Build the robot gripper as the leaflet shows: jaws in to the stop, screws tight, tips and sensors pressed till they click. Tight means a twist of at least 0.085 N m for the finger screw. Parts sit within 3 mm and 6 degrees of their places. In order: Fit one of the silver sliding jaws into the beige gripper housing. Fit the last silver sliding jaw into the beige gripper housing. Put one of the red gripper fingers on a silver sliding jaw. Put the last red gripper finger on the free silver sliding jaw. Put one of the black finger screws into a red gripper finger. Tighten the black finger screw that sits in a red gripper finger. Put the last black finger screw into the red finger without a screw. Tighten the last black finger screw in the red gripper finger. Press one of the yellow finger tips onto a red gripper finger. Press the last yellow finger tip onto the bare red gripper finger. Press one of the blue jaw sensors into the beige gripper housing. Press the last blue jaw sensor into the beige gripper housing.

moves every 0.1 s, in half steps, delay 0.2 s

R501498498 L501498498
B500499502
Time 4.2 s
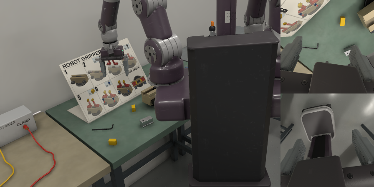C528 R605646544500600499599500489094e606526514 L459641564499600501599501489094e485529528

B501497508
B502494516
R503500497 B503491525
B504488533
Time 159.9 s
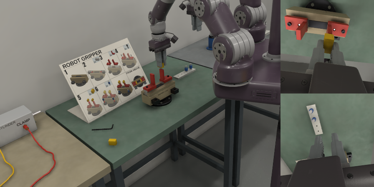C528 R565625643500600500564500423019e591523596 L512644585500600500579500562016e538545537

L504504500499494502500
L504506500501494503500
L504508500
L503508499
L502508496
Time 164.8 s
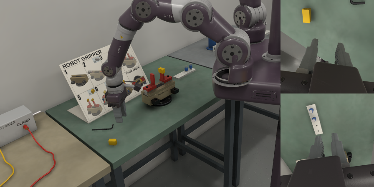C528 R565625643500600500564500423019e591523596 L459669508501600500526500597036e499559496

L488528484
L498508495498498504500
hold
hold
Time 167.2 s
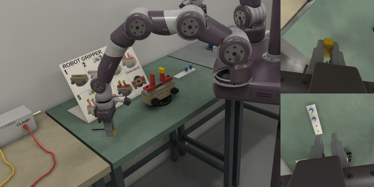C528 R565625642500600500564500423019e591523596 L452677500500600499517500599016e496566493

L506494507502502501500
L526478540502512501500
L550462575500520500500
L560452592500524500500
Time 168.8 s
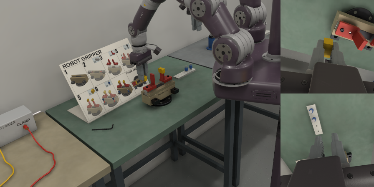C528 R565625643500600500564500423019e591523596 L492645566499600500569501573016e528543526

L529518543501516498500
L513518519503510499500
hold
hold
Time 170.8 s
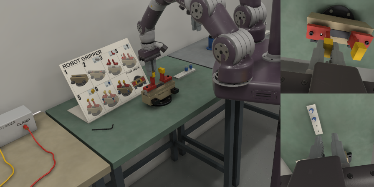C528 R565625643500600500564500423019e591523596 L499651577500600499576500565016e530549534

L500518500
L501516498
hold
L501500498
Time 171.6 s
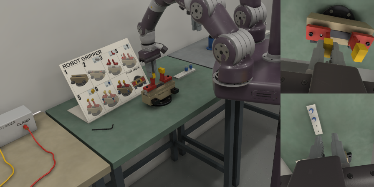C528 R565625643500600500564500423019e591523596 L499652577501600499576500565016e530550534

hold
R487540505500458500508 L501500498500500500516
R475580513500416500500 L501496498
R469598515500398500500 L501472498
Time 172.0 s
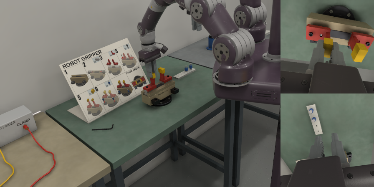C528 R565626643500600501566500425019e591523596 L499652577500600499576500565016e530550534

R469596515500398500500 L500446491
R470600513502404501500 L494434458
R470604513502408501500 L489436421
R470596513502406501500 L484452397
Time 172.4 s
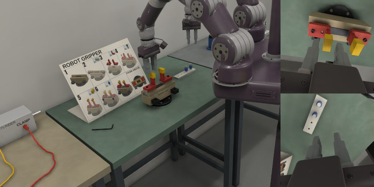C528 R557650647501600499600499497027e580538610 L498644574500600500576500565032e531543530

R473586512502406501500 L479468388
R480570511504424502500 L479478384
R486550507503452503500 L479480384
R493526501501476503500 L480480382
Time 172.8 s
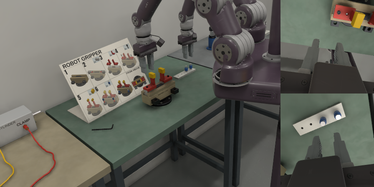C528 R552669650501600499582500557027e573552619 L494636551500600500576500565032e531532515

R498506499502492501500 L481480380500500500500
R501498498 L481482380
L480482382
L479482384
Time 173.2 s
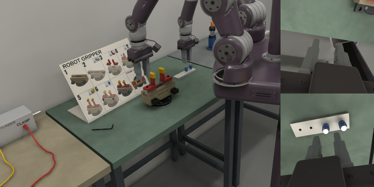C528 R551672651500600500576500565027e572555620 L489632527500600501576499565032e532526501

L479482384
L478482386
L479482384
L479480384
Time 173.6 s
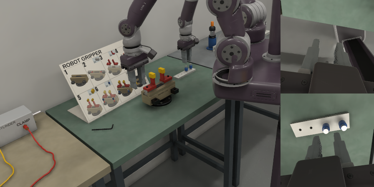C528 R551672651500600500576500565027e572555620 L485628503500600501576499565032e533523489

L481482389
L489490430
L497496472
hold
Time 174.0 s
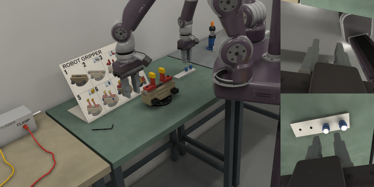C528 R551672650500600500576500565027e572555620 L481625482500600501576499565032e533522481

hold
L501498498500500500500
hold
hold
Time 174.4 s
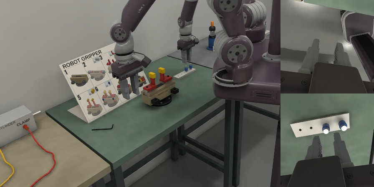C528 R551672651500600500576500565027e572555620 L481625482500600500576500565032e533522481

R503496499
hold
hold
hold
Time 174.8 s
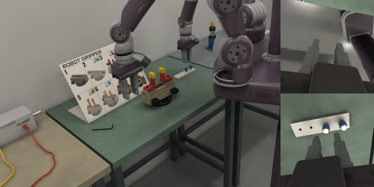C528 R551672651500600500576500565027e572555620 L480625481500600500576500565032e532522481

R498516499
R496534498
R499542497
R500538500
R501522498
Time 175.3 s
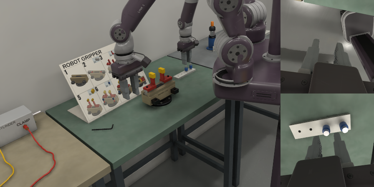C528 R550677651500600500576500565027e570560622 L480625481500600500576500565032e532522481

hold
hold
R503498499500500500473
hold
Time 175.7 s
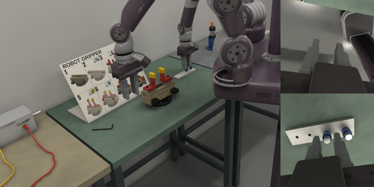C528 R550681651500600500576500565027e570563622 L480625482500600500576500565032e533522481

hold
hold
R501496498
R501478498
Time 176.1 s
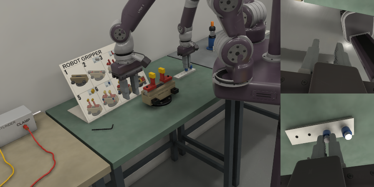C528 R550681651500600500576500565011e570563622 L480625481500600500576500565032e532522481

R501456498
R503432499
R503422497
R501446498
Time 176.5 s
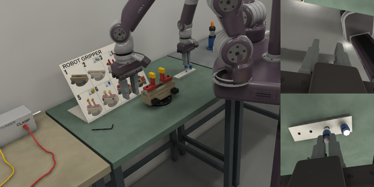C528 R550673651500600500576500565011e571556620 L480625482500600500576500565032e532522481

R500478500
hold
hold
hold
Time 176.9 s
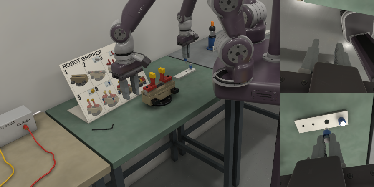C528 R550666651500600500576500565011e573551618 L480625481500600500576500565032e532522481

hold
R499474462
R496454424
R494458399
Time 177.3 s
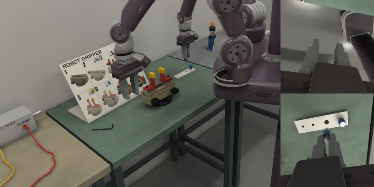C528 R550666650500600500576500565011e573551618 L480625482500600500576500565032e532522481

R494478384
R493490381
R493494381
R490494380
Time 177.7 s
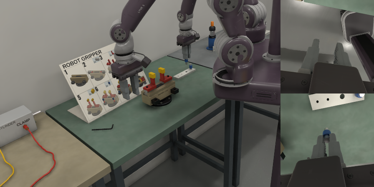C528 R549659628500600501576499565011e572541605 L480625481500600500576500565032e532522481

R485494380
R472492385
R457492389
R436492397497500503500
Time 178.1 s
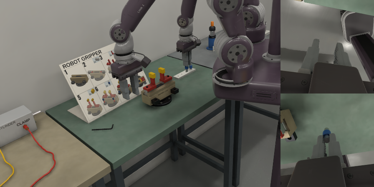C528 R544657601501600501576498565011e568535587 L480625481500600500576500565032e532522481

R422494409
R414494416
R410492421
R409492425
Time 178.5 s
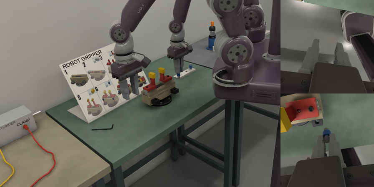C528 R529656581501600501576499565011e560537575 L480625481500600500576500565032e532522481

R407496424 L504498500
R412510426
R420524434
R452544461
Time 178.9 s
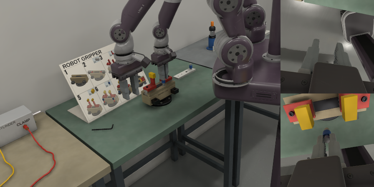C528 R509657566501600501576499565011e551543565 L480625481500600500576500565032e533522481

R482554486
R500538500
hold
hold
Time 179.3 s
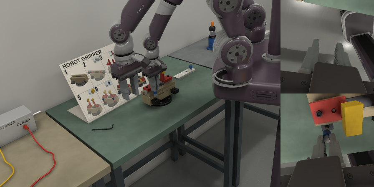C528 R503666561500600500576500565011e544552563 L480625481500600500576500565032e533522481

hold
R500498500500498500500
hold
R502502501
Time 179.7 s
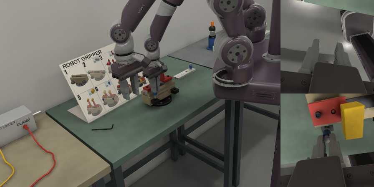C528 R503666561500600500576500565011e544552563 L480625481500600500576500565032e533522481

R503506503500502500500
R503508503
R501508503500500500500
R502508501
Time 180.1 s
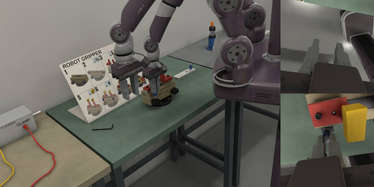C528 R503667561500600500576500565011e544553563 L480625481500600500576500565032e533522481

R502508501
R502510501
R502510501
R502510501
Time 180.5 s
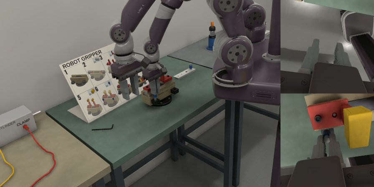C528 R502669561501600501576499565011e543555563 L480625481500600500576500565032e533522481

R502510501
R502510501
R502508501
R502508501
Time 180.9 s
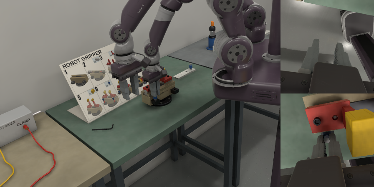C528 R502672561501600500576499565011e542557563 L480625481500600500576500565032e533522481

R502510501
R502512501
R502514501
R502498501
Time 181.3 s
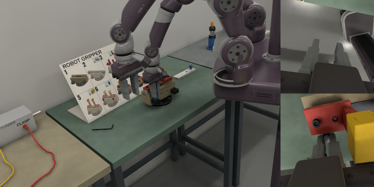C528 R503673561500600501576499565011e541558563 L481625481500600500576500565032e533522481

hold
hold
hold
hold
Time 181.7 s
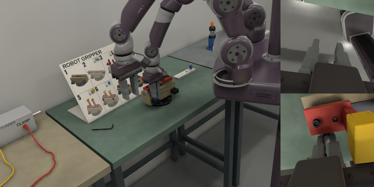C528 R503673561501600500576499566011e542558563 L480625481501600500576500565032e532522481

hold
R500498500500500500516
hold
hold
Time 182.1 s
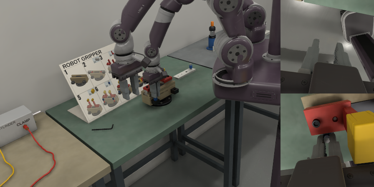C528 R502673561501600500576499565012e541558563 L480625481500600500576500565032e533522481

R504500500
R504486500
R504458502
R504436502
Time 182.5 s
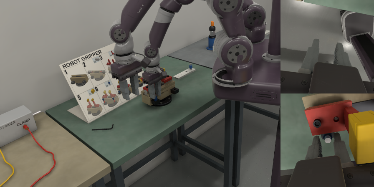C528 R502672561501600500576499565027e542557563 L480625481501600500576500565032e533522481

R504428502
R516432514
R545444542
R573464567
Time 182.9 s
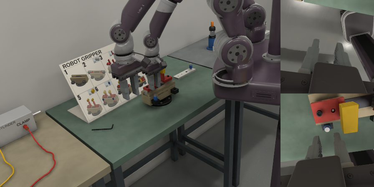C528 R503658562500600500575500566027e548547563 L480625481501600500576500565032e533522481

R591488577
R600504577
R600512575
R599516574
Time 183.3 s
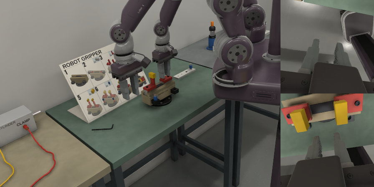C528 R521655577500600500575500566027e558538572 L480625481501600500576500565032e532522481

R598516576
R595516581
R585516590
R571516601
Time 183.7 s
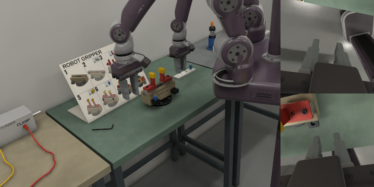C528 R540658593500600499575501566027e565536583 L480625481501600500576500565032e532522481

R555516609
R541516616
R528516620
R521516621
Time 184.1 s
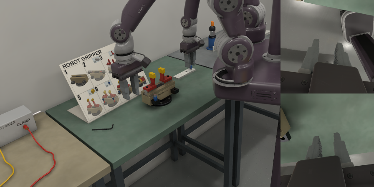C528 R551661612499600499575501566027e570538595 L480625481500600500576500565032e532522481

R519514620
R518514622
R518518622
R517526606
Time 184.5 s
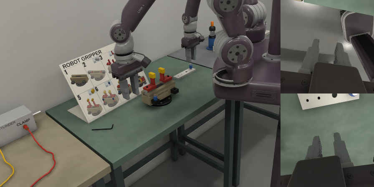C528 R556665640500600499575501566027e575546613 L480625481500600500576500565032e533522481

R516536573
R511536540
R506518516
R503504503
